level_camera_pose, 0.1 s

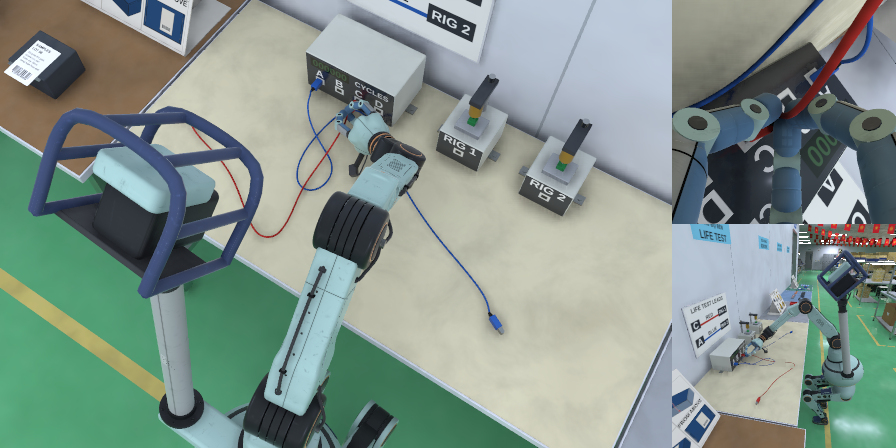R 8 1309 947, -44 40 81, -46 -87 18, 1, tips 0 -10 147, 6 5 144, -5 5 143. Base. Camera 1355, -1 89 45, 100 2 0
R502827487456540581454413518001t500500500i500500500m500500500 B500500500

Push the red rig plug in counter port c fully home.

R502827487456540581454413518000t500515492i491493495m512491491
